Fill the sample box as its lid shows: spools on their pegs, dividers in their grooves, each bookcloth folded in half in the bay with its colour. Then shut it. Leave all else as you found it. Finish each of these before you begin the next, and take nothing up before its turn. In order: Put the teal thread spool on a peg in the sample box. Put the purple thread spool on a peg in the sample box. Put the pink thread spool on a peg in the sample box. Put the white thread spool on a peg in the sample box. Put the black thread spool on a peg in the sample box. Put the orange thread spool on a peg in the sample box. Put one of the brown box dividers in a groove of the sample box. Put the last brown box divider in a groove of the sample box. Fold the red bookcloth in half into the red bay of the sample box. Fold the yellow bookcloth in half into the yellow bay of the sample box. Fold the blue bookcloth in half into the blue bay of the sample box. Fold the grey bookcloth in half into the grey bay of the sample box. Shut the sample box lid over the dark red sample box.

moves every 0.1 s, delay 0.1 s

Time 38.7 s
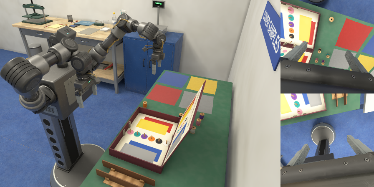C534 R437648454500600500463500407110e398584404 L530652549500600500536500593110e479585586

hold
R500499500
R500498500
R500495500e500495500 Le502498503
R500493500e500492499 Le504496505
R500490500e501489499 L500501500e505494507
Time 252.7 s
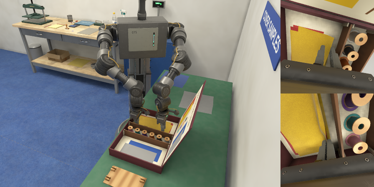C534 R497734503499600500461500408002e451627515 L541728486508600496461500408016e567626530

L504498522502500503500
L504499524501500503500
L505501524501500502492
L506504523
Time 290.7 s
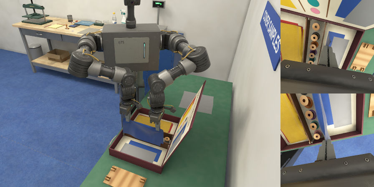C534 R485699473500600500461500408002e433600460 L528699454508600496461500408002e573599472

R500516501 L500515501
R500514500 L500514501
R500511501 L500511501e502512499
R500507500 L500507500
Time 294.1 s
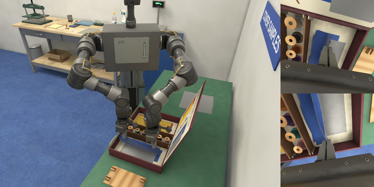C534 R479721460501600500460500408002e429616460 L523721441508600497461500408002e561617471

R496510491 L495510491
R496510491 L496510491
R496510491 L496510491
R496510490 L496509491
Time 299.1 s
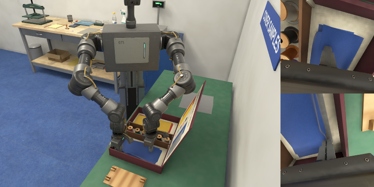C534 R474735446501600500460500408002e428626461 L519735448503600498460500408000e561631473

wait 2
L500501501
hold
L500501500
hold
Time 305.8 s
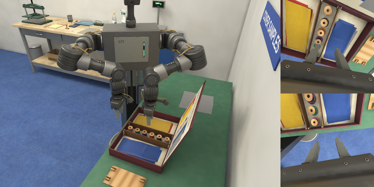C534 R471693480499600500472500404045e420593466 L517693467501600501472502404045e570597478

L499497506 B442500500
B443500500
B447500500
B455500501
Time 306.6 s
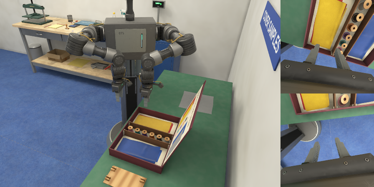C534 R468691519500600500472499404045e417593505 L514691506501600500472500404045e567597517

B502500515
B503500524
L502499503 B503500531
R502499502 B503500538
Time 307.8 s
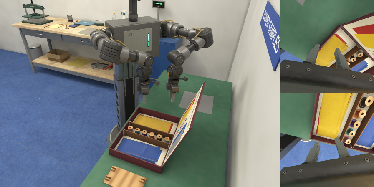C534 R512692515500600500513500401045e466593484 L559692521500600501512501401045e601597550

B507501581
B508501583
R500499502 L500499502499499500500 B508501584
B507501584
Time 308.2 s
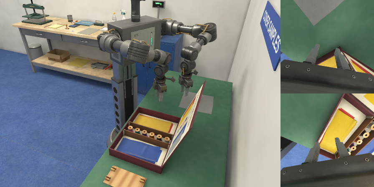C534 R538692522500600500537500407045e500593481 L582692540500600501536501407045e615597578

B507501583
B508501581
B508501578
B507501576
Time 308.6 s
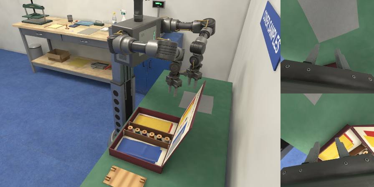C534 R561692536500600500559500419045e536593486 L599692564500600500559500419045e623597609

B506501573
B506501567
B506501562
B505500558
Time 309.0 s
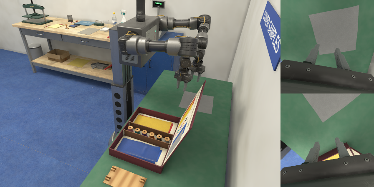C534 R578692552500600500575500433045e565593498 L609692587500600500575500434045e623597637

R500500499 L500500499 B504500551
B504500545
L499500499500501500500 B504500538
R499500499 B503500530
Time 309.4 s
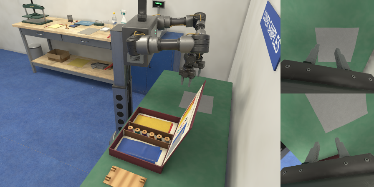C534 R588692565500600500584500445045e583593511 L613692604500600500584500445045e619597657

L500500499 B502500523
B501500515
R499500499500501500500 L499499498 B500500508
hold
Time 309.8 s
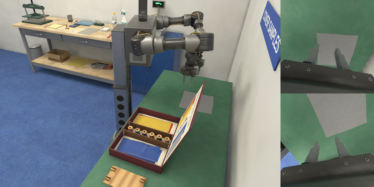C534 R591692571500600500587500450045e591593517 L614692612500600500587500450045e616597666

hold
hold
hold
hold
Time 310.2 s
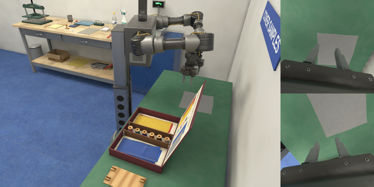C534 R591692570500600500587500450045e592593518 L614692611500600500587500450045e616597666

B496500493
B487500477
L498499499 B478501462
B475501457
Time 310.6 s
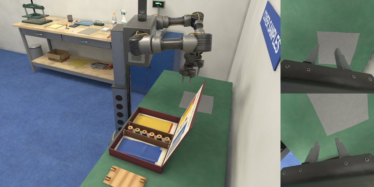C534 R587692567499600499584500446045e587593516 L612693607499600500584501446045e615597663

R495498497 L495497497 B480501467
B491500486
R505501503 L505503503
hold
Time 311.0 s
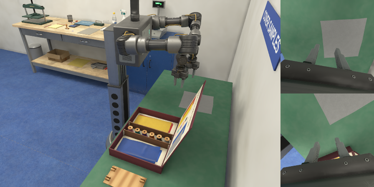C534 R573691560501600500580499440045e569593508 L601691598501600500580500440045e612597652

hold
hold
hold
L497498499
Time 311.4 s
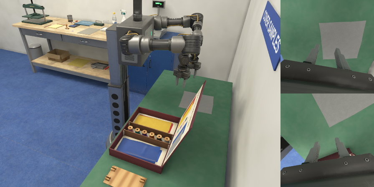C534 R576692561500600499580500440045e570593509 L604692599500600500580500440045e612597654

hold
hold
hold
hold
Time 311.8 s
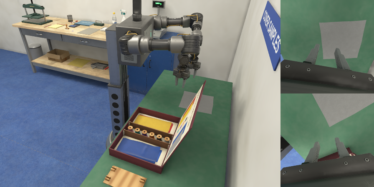C534 R576692561499600499580500440045e570593509 L604692599500600500580500440045e612597653

R501502499500499500500 L500502499500499500500
R506507498500498500500 L504506500500498500500
R514514497500497500500 L509514501500497500500
R521519496500495500500 L514520501500495500500
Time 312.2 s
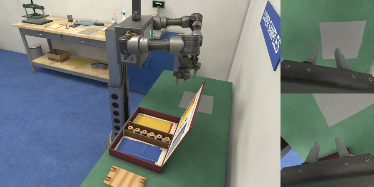C534 R577694561500600499581500441045e570594509 L605694599500600500581500441045e612598653

R525525495500494500500 L517525500500494500500
R527528494500493499500 L517527499500493500500
R529529493500493499500 L518529499500493499500
R530529493500492499500 L519529500500492499500
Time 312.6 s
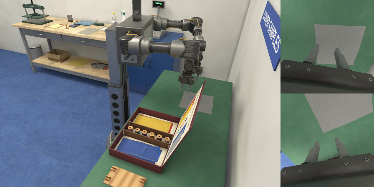C534 R587704559500600499586500448045e571601510 L611704599499600500586501449045e612605653

R531530494500492500500 L520530500500492500500
R530530494500492500500e504518514 L520529500499492500500
R529529494501493499500e504517513 L519529500499493499500
R528528494501493499500 L518529500500493499500
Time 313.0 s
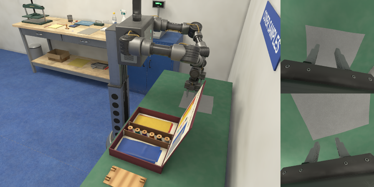C534 R600716556499600500591500458045e573610514 L619716599500600500591500458045e612614651

R522527495500494499500 L514526500500494500500
R518524497500495499500 L511523500500495500500
R511521498 L507521500
R506518500 L503519500
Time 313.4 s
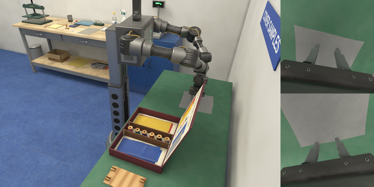C534 R608726554500600500594500466045e574617520 L625726599500600500594501465045e610623648

R501517499 L501517500
R499517500 L500516500
R500515500 L500514499
R500513500 L499513500e497506497
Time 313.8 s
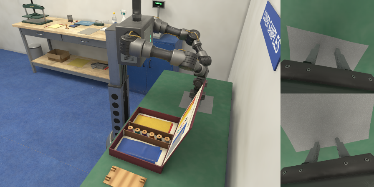C534 R609733554500600500594500466045e574623522 L625733599500600500594500466045e608628646

R500509500 L500509501
R500505500 L500505500
L500502500
hold
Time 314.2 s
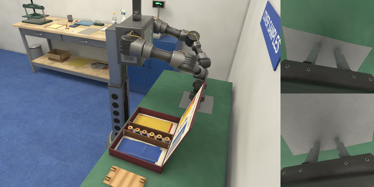C534 R609737554500600500594500466045e574627523 L625737599500600500594500466045e608630645

hold
R500500500
R500502500 L500501500
R500503500 L500503500
R499503500 L499504500
R500503500 L499504500
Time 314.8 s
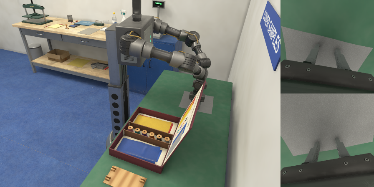C534 R609737554500600500594500466045e574627524 L625737599500600500594500466045e607631645

R500503500 L500503500
R500504500500500500497 L500504500500500500497
L500504500500500500496
L500504500500500500509
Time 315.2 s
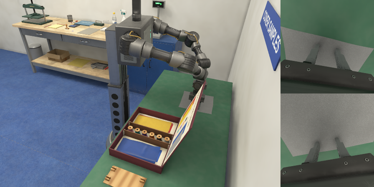C534 R609738554500600500594500465045e574628524 L625738599500600500594500466045e607632644

hold
hold
L501503500
L500503500
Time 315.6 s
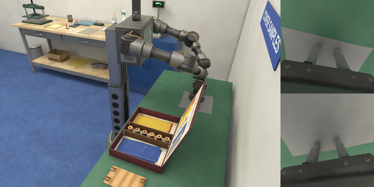C534 R609738554500600500594500465043e574628524 L625738599500600500594500466043e607632644

R501503500
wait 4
L500504500500500501500
hold
hold
hold
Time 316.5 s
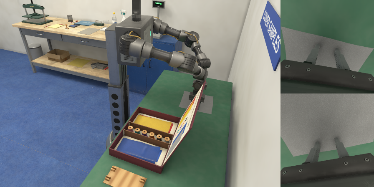C534 R609738554500600500594500465043e574628524 L625738599500600500594500466044e607632644

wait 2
L500503500
hold
R500503500500500500490 L500503500500500500490
R500503500500500500490 L500503500500500500490
R500503500500499500490 L500503500500500500490
R501503499500499500490 L501503500500500500490
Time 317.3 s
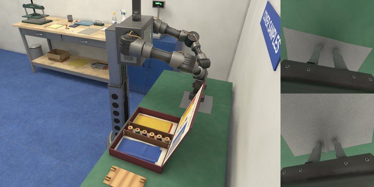C534 R609738554500600500594500465034e574628524 L625738599500600500594500466035e607632645

R501503499500500500490 L501503500500500500490
R501504499500500500490 L501503500500500500490
R500503500500500500490 L501503500500500500490
R500503500500500500490 L501503500500500500492
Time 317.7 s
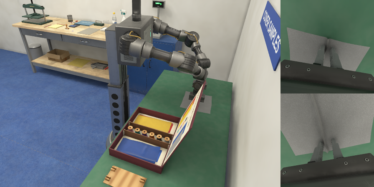C534 R609738554500600500594500466025e574628524 L625738599500600500594500465017e607632645

R501503499500500500490 L501504500500499500492
R501504499500500500492
R501503499500500500492 L501503500500500500500
R500503499500500500495
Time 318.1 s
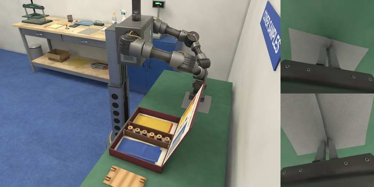C534 R609738555500600500594500466009e574628524 L625738599500600500594500466008e607632645

R500504499
hold
R500503499
hold
hold
R500504499
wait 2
R500503499
L501504500
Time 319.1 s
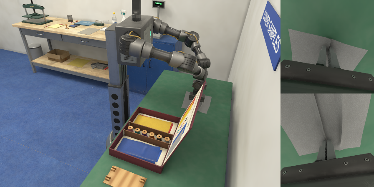C534 R609738555501600500594499466002e573628524 L625738599500600500594500466008e607632645

hold
R500504499 L501503500
hold
hold
hold
R500503499
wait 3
R500504499
L501504500
hold
R500503499 L501503500
hold
R500504499
hold
R500503499
hold
L501504500
R500504499
L501503500
hold
R500503499
